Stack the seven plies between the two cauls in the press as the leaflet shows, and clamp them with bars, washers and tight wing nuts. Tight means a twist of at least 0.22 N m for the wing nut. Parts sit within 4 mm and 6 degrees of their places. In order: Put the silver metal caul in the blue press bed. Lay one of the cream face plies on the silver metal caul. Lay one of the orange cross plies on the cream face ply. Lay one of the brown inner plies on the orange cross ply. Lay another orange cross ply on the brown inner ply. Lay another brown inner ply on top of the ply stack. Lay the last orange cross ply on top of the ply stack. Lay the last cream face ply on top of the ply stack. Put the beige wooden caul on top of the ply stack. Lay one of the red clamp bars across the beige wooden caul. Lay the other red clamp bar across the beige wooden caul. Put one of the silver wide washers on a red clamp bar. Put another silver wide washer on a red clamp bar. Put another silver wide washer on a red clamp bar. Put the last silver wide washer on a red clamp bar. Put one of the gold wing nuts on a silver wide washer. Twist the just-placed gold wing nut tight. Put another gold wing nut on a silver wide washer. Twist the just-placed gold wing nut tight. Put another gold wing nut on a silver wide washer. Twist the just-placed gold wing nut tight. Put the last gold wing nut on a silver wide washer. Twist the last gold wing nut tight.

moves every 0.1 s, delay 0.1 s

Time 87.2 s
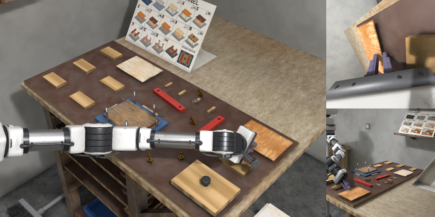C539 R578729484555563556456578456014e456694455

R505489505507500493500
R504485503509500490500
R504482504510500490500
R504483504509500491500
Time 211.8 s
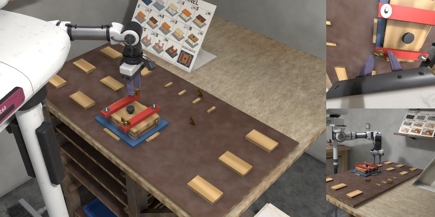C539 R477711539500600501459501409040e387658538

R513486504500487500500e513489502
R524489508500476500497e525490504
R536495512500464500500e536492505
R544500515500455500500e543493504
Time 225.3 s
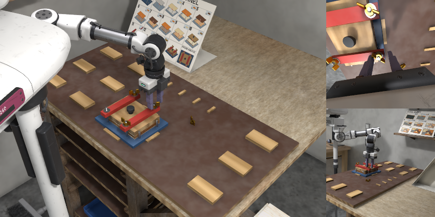C539 R495715522501600501564499577040e406648539

R504493490
R508492478
R505495485
hold
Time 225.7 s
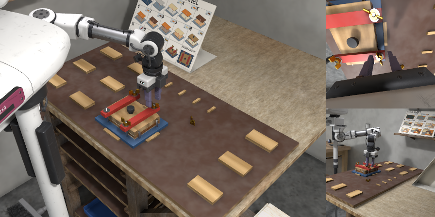C539 R495712520500600501561499579034e407647539

hold
hold
hold
hold
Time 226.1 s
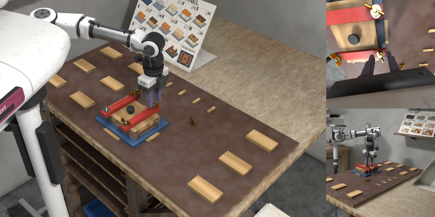C539 R495712520501600501561499579034e407647539

hold
R500500500500500500466
hold
hold
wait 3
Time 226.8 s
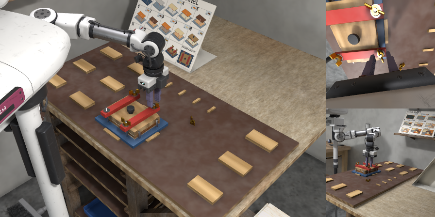C539 R495712520501600501561499579023e407647539

hold
hold
R501500500500512500500
R501500500500534501500e500503501
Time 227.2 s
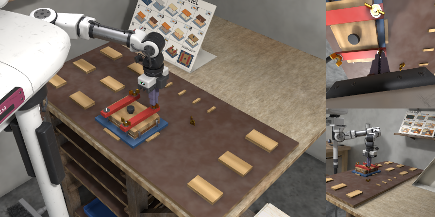C539 R495712520500600501562499578003e407648539

R501500500500551500500
R501500500500557500500e501507501
R500500500500557500500
R500500500500557500500e500507501
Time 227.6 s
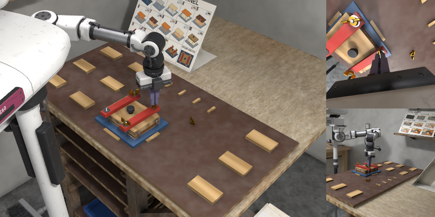C539 R495712520500600501596500528003e407650539

R500500500500545500500
R500500500500523500500
hold
hold
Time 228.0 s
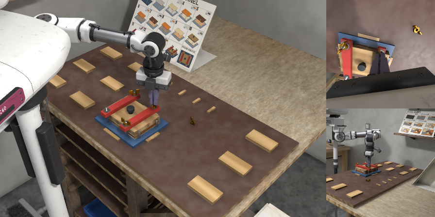C539 R495712520500600501595500468003e407653540

R500500500500524500500
R500500500500548500500e499506501
R500500500500558500500
R500500500501554500500e501503500
